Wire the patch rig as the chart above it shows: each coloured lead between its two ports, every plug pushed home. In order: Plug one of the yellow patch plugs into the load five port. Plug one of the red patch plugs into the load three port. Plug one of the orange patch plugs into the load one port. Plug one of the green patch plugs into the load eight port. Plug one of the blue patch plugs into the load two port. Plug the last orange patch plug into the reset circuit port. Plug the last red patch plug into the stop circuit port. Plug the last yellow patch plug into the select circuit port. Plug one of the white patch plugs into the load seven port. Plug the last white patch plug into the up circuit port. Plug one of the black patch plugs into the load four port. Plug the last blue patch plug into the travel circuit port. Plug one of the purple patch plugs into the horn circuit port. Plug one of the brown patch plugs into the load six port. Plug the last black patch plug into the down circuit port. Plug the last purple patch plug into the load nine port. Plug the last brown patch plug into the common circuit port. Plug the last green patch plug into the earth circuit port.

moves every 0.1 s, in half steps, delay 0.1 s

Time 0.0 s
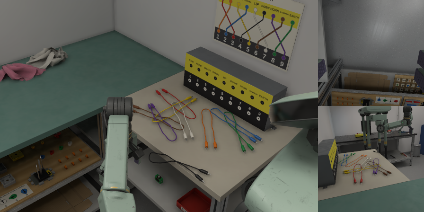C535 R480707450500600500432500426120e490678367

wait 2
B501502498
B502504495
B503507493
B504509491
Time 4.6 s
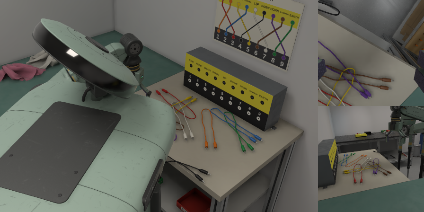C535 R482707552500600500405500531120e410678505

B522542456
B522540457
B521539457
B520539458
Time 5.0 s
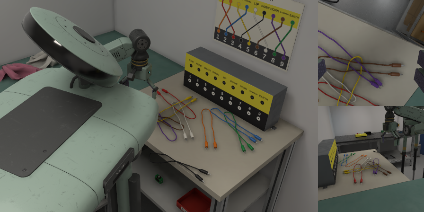C535 R489707562500600500410500543120e412678525

B520538459
B520537461
B518534463
B517533464
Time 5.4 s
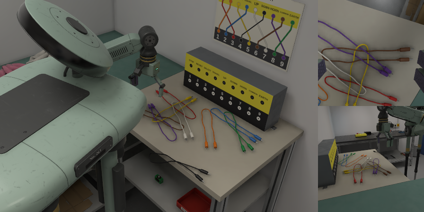C535 R497707570500600500415500553120e416678542

B516531466
B516530468
B515529470
B514527471
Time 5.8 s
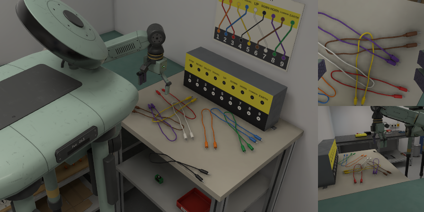C535 R505707576500600500422500562120e422678559

B512525473
B512523475
B511521477
B510519480
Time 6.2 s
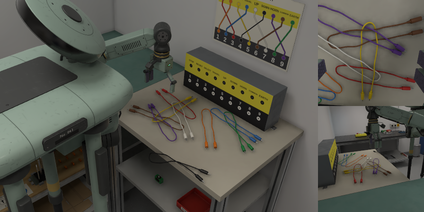C535 R510707579500600500426500567120e426678567

B508517482
B507515485
B506512487
B505510489
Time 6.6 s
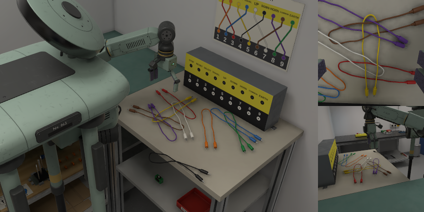C535 R514707582500600500430500571120e430678575

B504509490
B503507493
B502504496
hold
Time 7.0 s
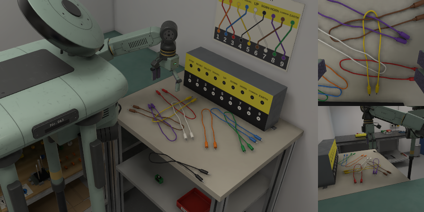C535 R516707583500600500431500573120e432678578

hold
hold
hold
R548492451479486480500e494470492
R596480401458470461500e496472492
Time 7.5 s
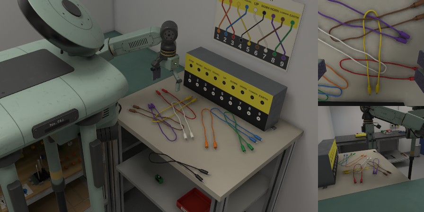C535 R516707583500600500431500573120e432678578

R613460375443458456500e509502503
R607446373433456459500e515540513
R597426378427456467500e518544514
R590408382420454474500e519542513
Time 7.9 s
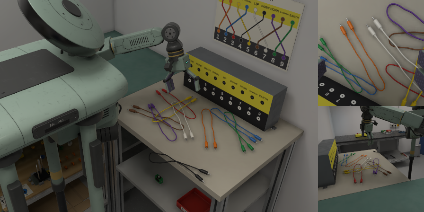C535 R539698557534587465421546540120e435679579

R583388390412454479500e520538511
R573378406408456486500
R567366423401456495500
R559366444398460502500
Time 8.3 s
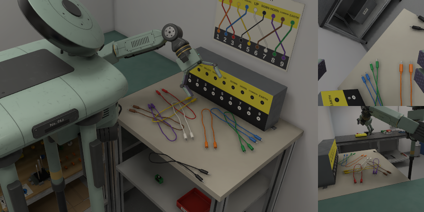C535 R553678538556556439423562485120e438684580

R551364466394462507500e508512503
R546370488393466511500e502504501
R541380509392470515500e496496499
R538394525393472517500
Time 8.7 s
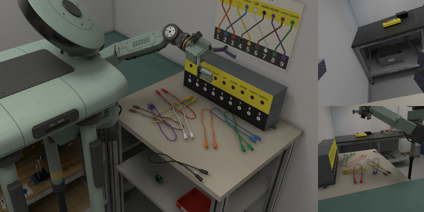C535 R566648529574507433433517427120e440684581

R538408544392474521500
R535426554396478521500
R533444566393480524500
R532464574391480525500
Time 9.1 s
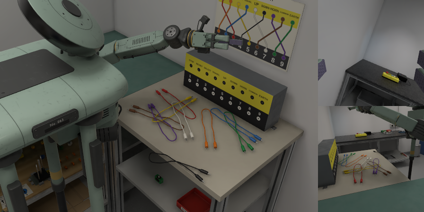C535 R574630539586477455450449430120e438678579

R529486579395480524500
R526506580395480524500
R524526582394478526500
R517544575396478527500
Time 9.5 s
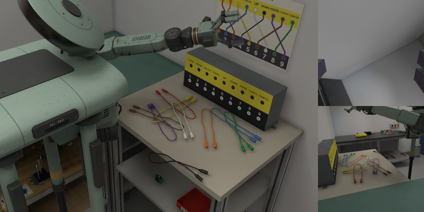C535 R579628553594471484468409475120e436672578

R510568571396476529500
R504586565398474529500
R493600553400468530500e499472489
R482614541403464533500e508498503
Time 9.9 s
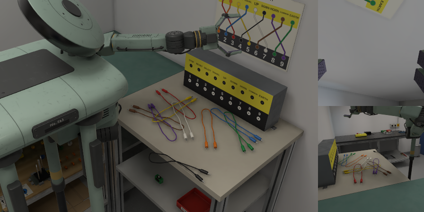C535 R582640568599492515486410542120e434663574

R468628525404462536500e515520511
R454632510408460537500
R435640491410452542500
R418636479417448546500
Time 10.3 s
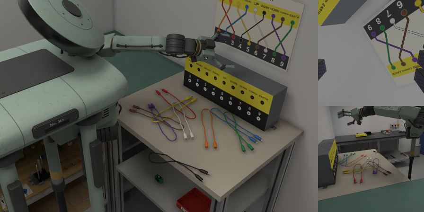C535 R575666574589533532485455588120e435666575

R402626465425446549500e511490499
R386618456431444555500e509488499
R372600447441442558500e516498503
R372576447454446556500e513494500
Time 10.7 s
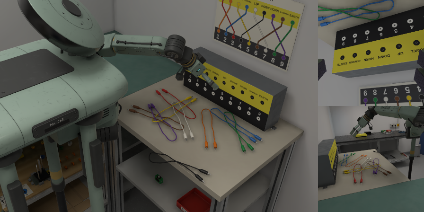C535 R555693567557577530457497590120e436664575

R416544466473466537500
R466516487490488518500
hold
hold
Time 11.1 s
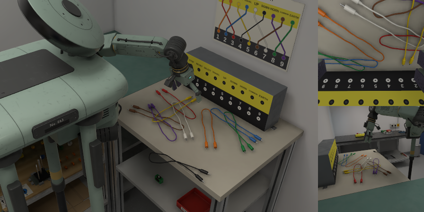C535 R537703560527594522435501576120e437663575

R500500500499500502500
hold
R503506516499500502460
R505516542499500502460
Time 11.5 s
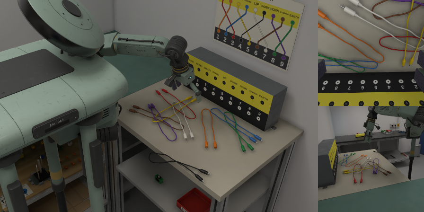C535 R537703560526594522435500576120e437663575

R508528570497498503460
R511538594496498505460
R513544607494498506460e511528512
R513546614493498508460
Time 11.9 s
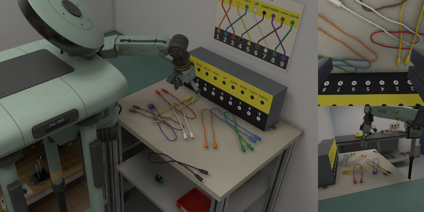C535 R540710576523595519435500576097e438670578

R512546616493498508460
R512546611493498508460
R511546613495498509460e542522512
R512544609496498507460
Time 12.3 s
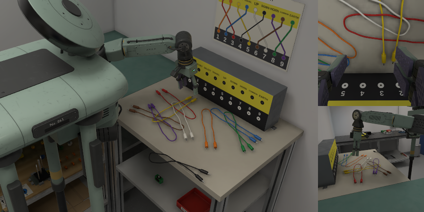C535 R542719600516598513434501575060e446676580

R512542597496498505465
R509540575499498504500
R505528544
R502512520502500501500
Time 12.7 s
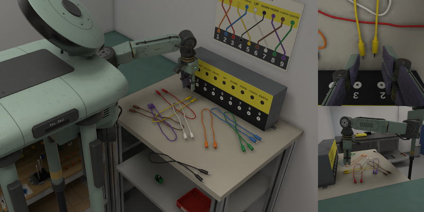C535 R545728618512599510433500574024e453681582

hold
hold
hold
R496524494501502498500
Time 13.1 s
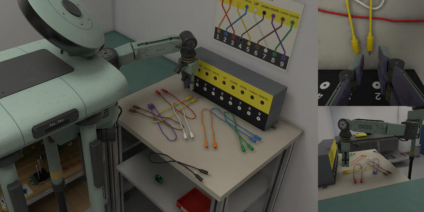C535 R545729619511599511433500574021e454681582

R493550489501504498500e478522501
R493564489e480526502
R496558492501502498500e489524503
R499542496
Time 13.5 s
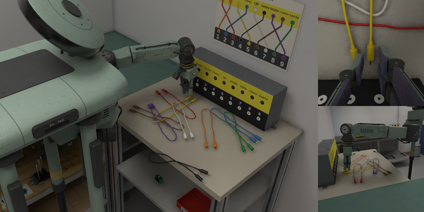C535 R544737618512599511434500575021e451685582

R501528498
R500516500
R499510502
hold
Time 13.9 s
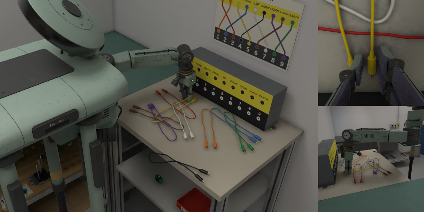C535 R544744617513598511435500576021e450688583

hold
R500506500500500500479
hold
hold
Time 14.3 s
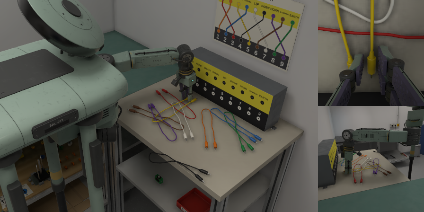C535 R544744617513599511435500576019e450688583

hold
hold
hold
hold
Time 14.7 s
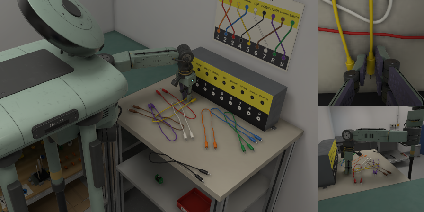C535 R543744617513598512435499576012e449688583

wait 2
R498480499498496499500
R489454503498488499500
R455442521500462500500
R419454534500436500500e451462488
